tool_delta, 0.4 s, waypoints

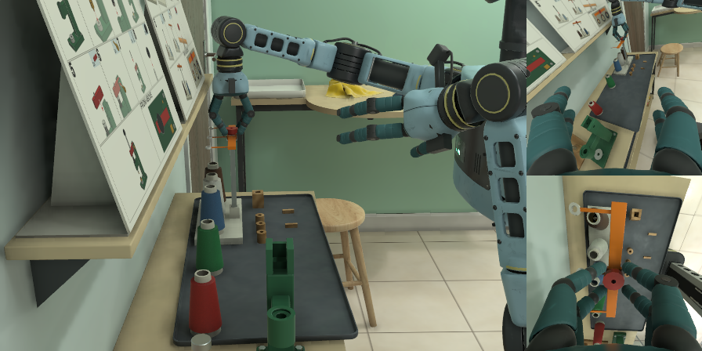R -81 373 1423, 0 100 0, 99 0 12, 20, tips 19 -18 131, 19 18 131, -19 19 131, -19 -18 131. L 168 238 865, -50 42 75, 86 29 41, 112, tips 19 66 131, 19 -66 131, -19 -66 131, -19 66 131. Base. Camera 621, -1 33 94, 100 2 0

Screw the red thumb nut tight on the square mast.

R500500500500500498493t500505500i500495500m500495500r500504500 L500500500500500500500t500500500r500500500 B500500500
